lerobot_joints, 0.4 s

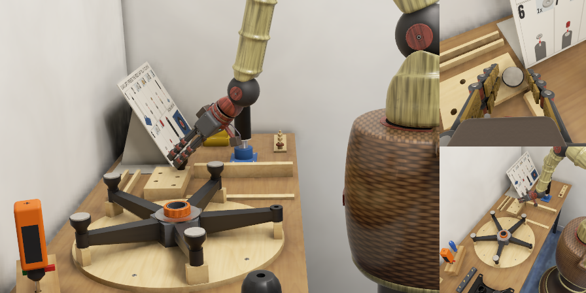R joints 15 20 51 94 0 -32 0, 657 -169 73, 69 -19 -69, -27 -96 0, 51. Torso joints 246. Base. Camera 87 1429 582, 27 -92 -28, -96 -27 -4
{"j1.pos": 15.1, "j2.pos": 20.1, "j3.pos": 51.5, "j4.pos": 94.0, "j5.pos": 0.3, "j6.pos": -31.8, "j7.pos": 0.1, "grip.pos": 38, "t1.pos": 245.7, "forward.pos": 0.0, "left.pos": 0.0, "turn_left.pos": 0.0}

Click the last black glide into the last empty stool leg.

{"j1.pos": 15.1, "j2.pos": 21.3, "j3.pos": 52.1, "j4.pos": 93.2, "j5.pos": 0.3, "j6.pos": -33.2, "j7.pos": -0.1, "grip.pos": 22, "t1.pos": 245.7, "forward.pos": 0.1, "left.pos": 0.1, "turn_left.pos": 0.0}
